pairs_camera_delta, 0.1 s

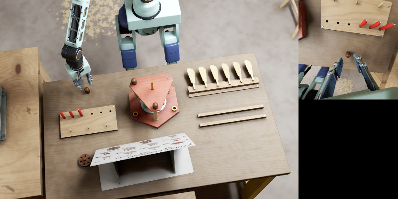R -312 -76 1889, 4 42 90, -86 48 -19, 42. Base. Camera 1747, -4 -43 -90

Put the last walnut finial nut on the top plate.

position x=+1 y=+6 z=+12 rotation rx=-0.8 ry=-6.6 rz=-12.9 | base forward=+0 left=+0 turn_left=+0.0
